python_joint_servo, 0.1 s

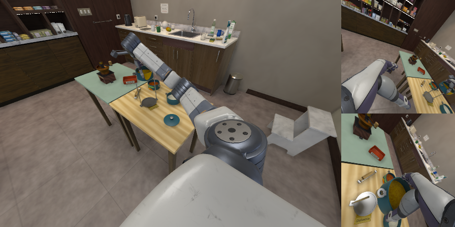R joints 68 41 -33 69 18 -96 36, 675 -506 259, -7 -18 -98, 74 -67 7, 96, tips 16 -12 123, 21 111 121, 4 109 125, -13 106 121, -28 103 103. L joints 59 20 -12 105 56 -88 72, 607 93 426, 10 -86 -50, -99 -14 4, 96, tips 15 12 123, 21 -106 124, 4 -106 125, -13 -107 122, -28 -104 102. Torso joints 680. Base. Head -52 45. Camera 101 -64 594, 44 -55 -71, -78 -62 0
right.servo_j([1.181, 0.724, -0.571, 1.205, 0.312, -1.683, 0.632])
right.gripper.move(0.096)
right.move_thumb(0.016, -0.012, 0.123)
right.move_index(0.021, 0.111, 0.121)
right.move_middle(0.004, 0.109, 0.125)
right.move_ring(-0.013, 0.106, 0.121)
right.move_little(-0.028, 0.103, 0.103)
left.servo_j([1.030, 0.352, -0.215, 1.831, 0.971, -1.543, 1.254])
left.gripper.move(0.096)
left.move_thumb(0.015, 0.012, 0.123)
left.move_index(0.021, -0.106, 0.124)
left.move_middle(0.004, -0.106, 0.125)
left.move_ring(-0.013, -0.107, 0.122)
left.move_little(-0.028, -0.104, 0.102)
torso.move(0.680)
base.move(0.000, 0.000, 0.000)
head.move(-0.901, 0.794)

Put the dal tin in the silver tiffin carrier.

right.servo_j([1.156, 0.725, -0.564, 1.212, 0.312, -1.666, 0.648])
right.gripper.move(0.091)
right.move_thumb(0.013, 0.001, 0.125)
right.move_index(0.021, 0.099, 0.125)
right.move_middle(0.005, 0.093, 0.127)
right.move_ring(-0.011, 0.098, 0.123)
